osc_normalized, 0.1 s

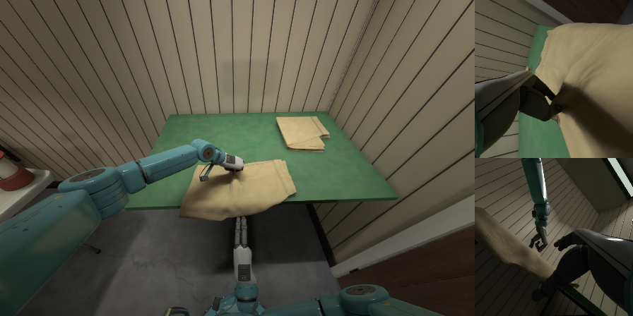R 349 -10 -4, 91 0 -42, 42 -1 91, 96, tips 15 -12 123, 21 105 124, 4 106 125. L 611 13 27, 42 1 -91, -3 100 0, 0, tips 15 -40 123, 16 -58 124, 6 -45 63. Base. Head 0 45. Camera 150 0 563, 71 0 -71, 0 -100 0

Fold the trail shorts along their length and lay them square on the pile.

[0.008, 0.007, -0.005, 0.000, -0.043, 0.015, -0.88, 0.000, 0.019, -0.006, 0.000, -0.031, 0.000, 0.000, -0.037, 0.000, 0.000, 0.000, 0.000, 0.000, 0.000, 0.000, 1.00, 0.000, 0.000, 0.000, 0.000, 0.000, 0.000, 0.000, 0.000, 0.000, 0.000, 0.000, 0.000, 0.000, 0.000]
